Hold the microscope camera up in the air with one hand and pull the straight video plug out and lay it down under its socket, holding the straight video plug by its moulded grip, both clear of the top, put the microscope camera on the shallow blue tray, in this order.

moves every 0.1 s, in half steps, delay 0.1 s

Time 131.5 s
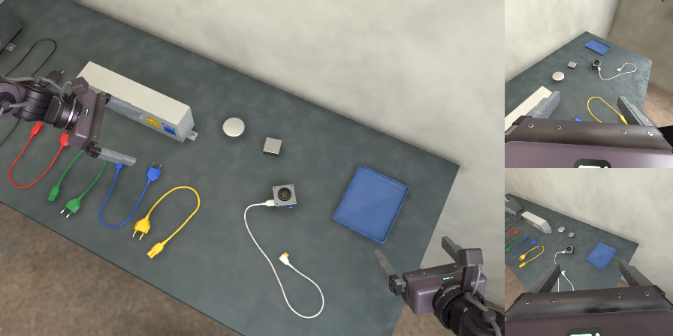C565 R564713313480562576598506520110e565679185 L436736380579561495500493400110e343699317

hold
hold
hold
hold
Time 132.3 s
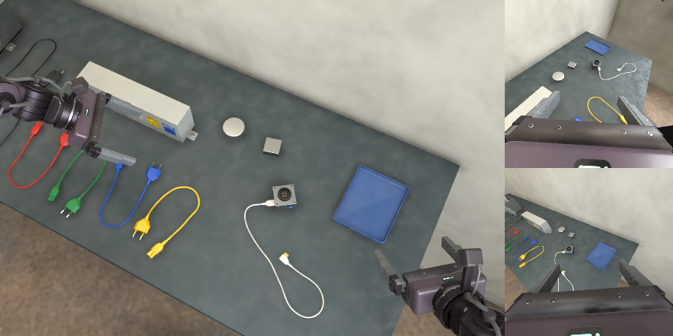C565 R564713313480562576598506520110e565679185 L436736380579561495500493400110e343699317

hold
hold
hold
hold
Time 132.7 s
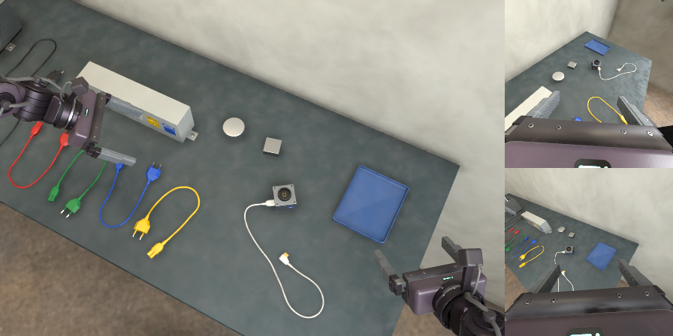C565 R564713313480562576598506520110e565679185 L436736380579561495500493400110e343699317

hold
hold
hold
hold
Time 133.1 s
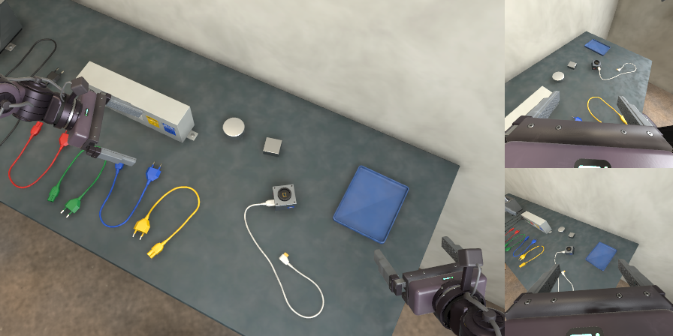C565 R564713313480562576598506520110e565679185 L436736380579561495500493400110e343699317

hold
hold
hold
hold
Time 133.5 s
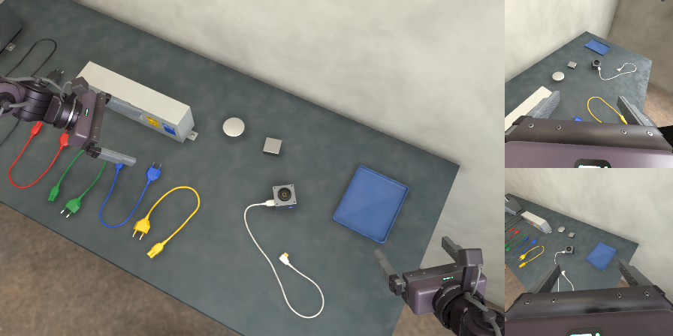C565 R564713313480562576598506520110e565679185 L436736380579561495500493400110e343699317

hold
hold
hold
hold
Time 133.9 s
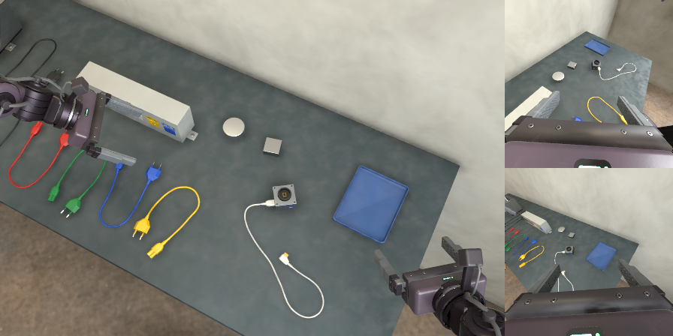C565 R564713313480562576598506520110e565679185 L436736380579561495500493400110e343699317

hold
hold
hold
hold
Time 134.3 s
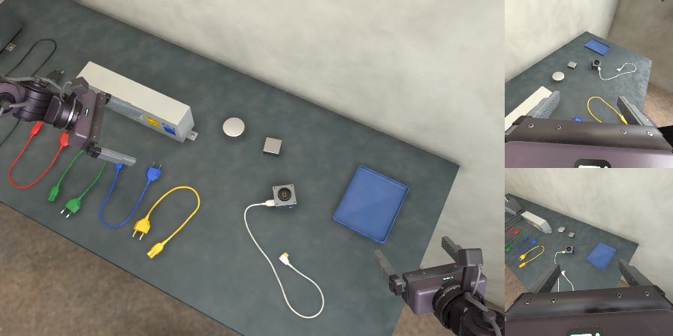C565 R564713313480562576598506520110e565679185 L436736380579561495500493400110e343699317

hold
hold
hold
hold
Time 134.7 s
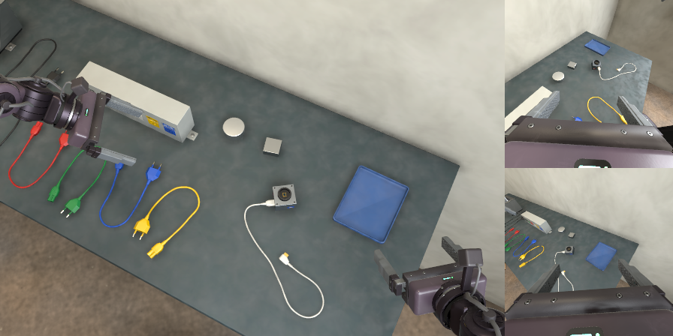C565 R564713313480562576598506520110e565679185 L436736380579561495500493400110e343699317

hold
hold
hold
hold
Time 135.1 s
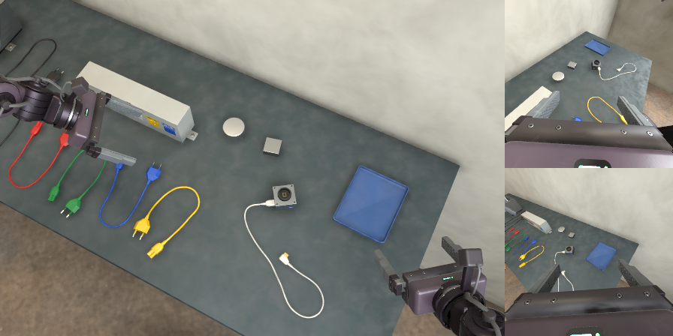C565 R564713313480562576598506520110e565679185 L436736380579561495500493400110e343699317

hold
hold
hold
hold
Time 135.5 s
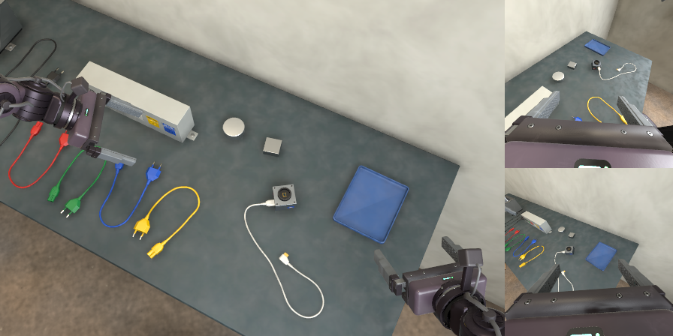C565 R564713313480562576598506520110e565679185 L436736380579561495500493400110e343699317

hold
hold
hold
hold
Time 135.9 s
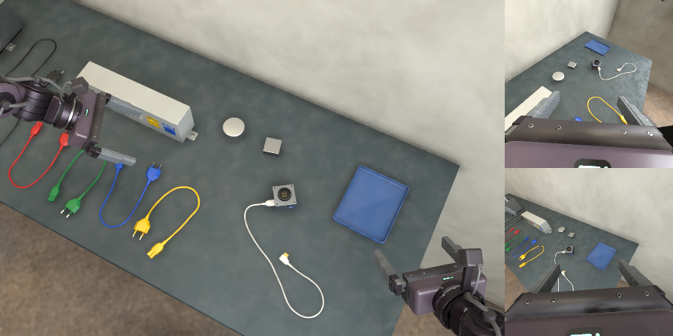C565 R564713313480562576598506520110e565679185 L436736380579561495500493400110e343699317

hold
hold
hold
hold
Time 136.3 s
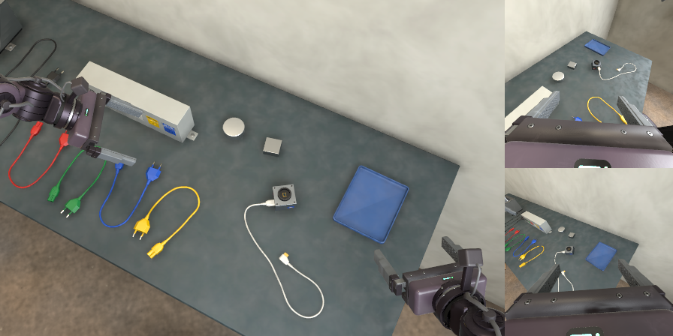C565 R564713313480562576598506520110e565679185 L436736380579561495500493400110e343699317

hold
hold
hold
hold
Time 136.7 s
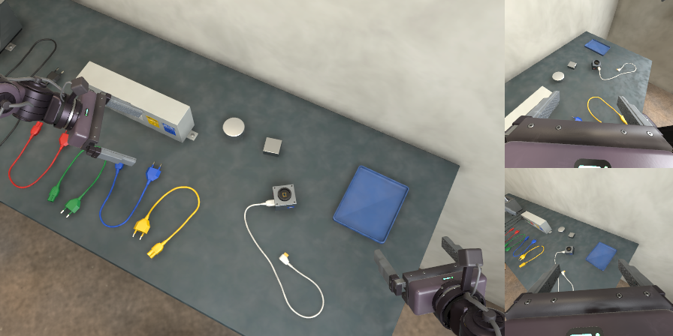C565 R564713313480562576598506520110e565679185 L436736380579561495500493400110e343699317

hold
hold
hold
hold
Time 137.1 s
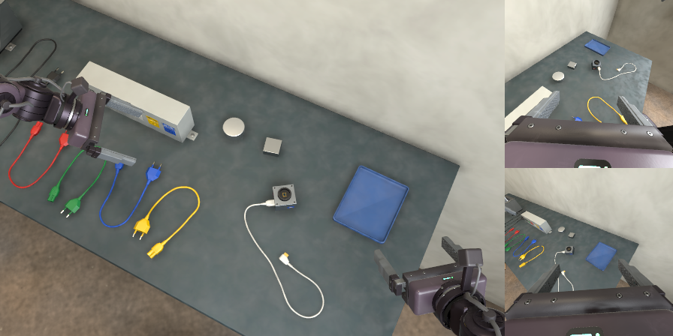C565 R564713313480562576598506520110e565679185 L436736380579561495500493400110e343699317

hold
hold
hold
hold
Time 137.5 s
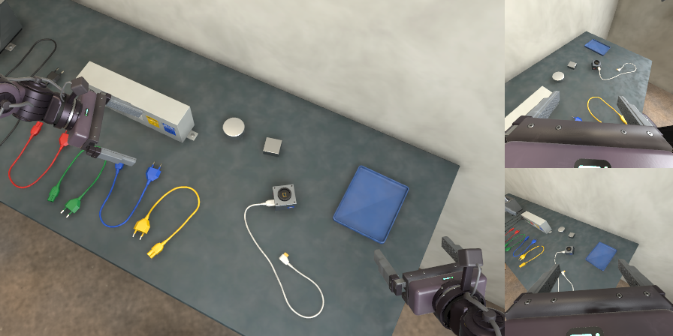C565 R564713313480562576598506520110e565679185 L436736380579561495500493400110e343699317

hold
hold
hold
hold
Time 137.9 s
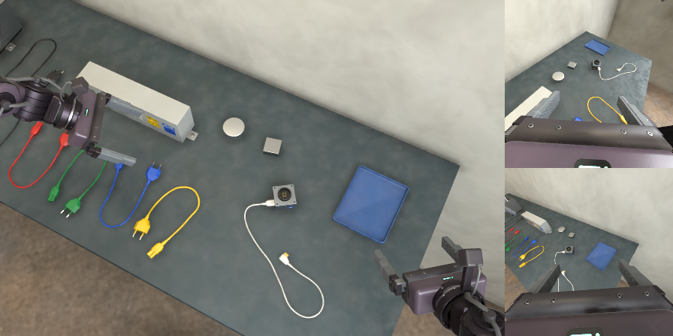C565 R564713313480562576598506520110e565679185 L436736380579561495500493400110e343699317

hold
hold
hold
hold
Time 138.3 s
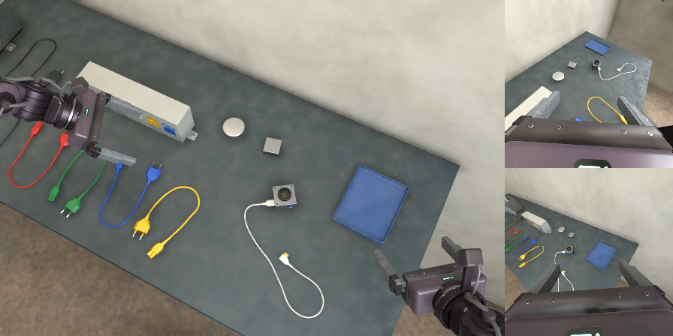C565 R564713313480562576598506520110e565679185 L436736380579561495500493400110e343699317

hold
hold
hold
hold
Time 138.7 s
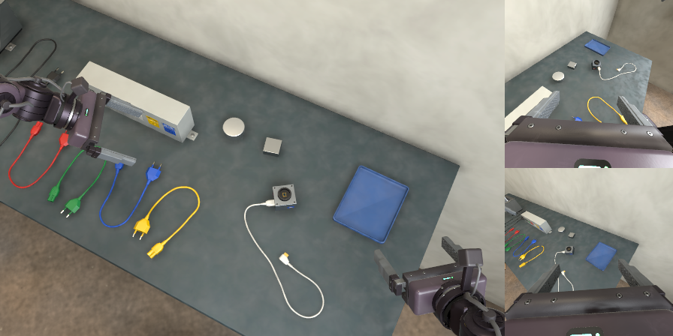C565 R564713313480562576598506520110e565679185 L436736380579561495500493400110e343699317

hold
hold
hold
hold
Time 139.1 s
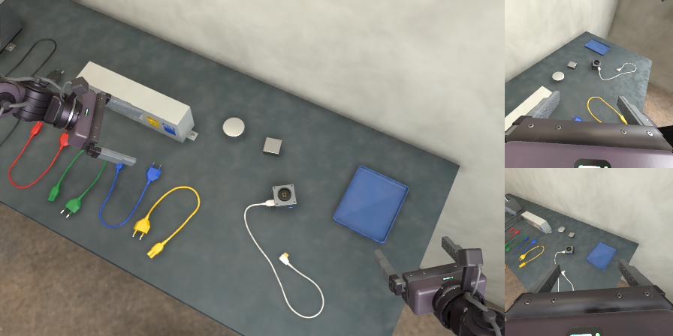C565 R564713313480562576598506520110e565679185 L436736380579561495500493400110e343699317

hold
hold
hold
hold
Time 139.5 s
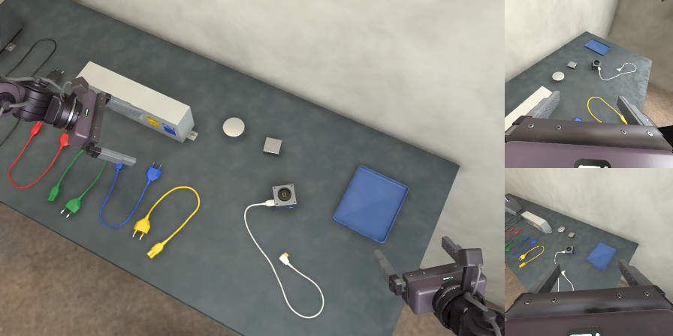C565 R564713313480562576598506520110e565679185 L436736380579561495500493400110e343699317

hold
hold
hold
hold
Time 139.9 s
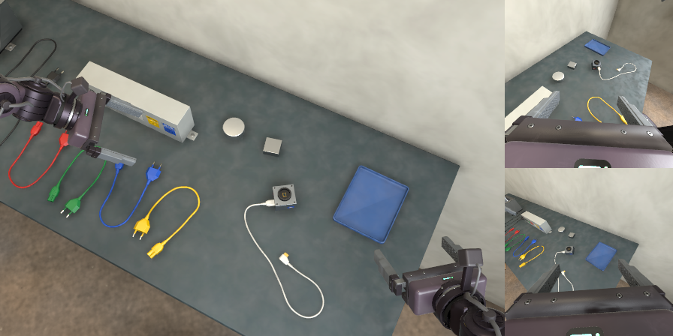C565 R564713313480562576598506520110e565679185 L436736380579561495500493400110e343699317

hold
hold
hold
hold
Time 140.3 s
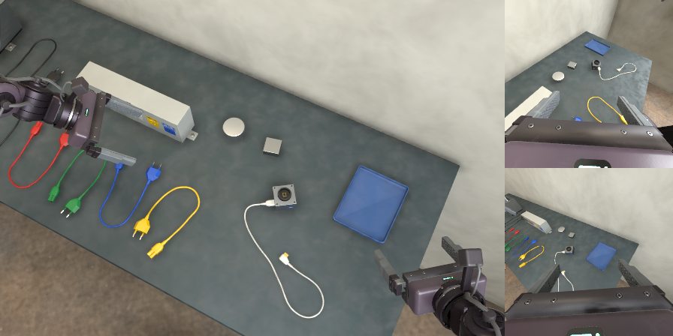C565 R564713313480562576598506520110e565679185 L436736380579561495500493400110e343699317

hold
hold
hold
hold
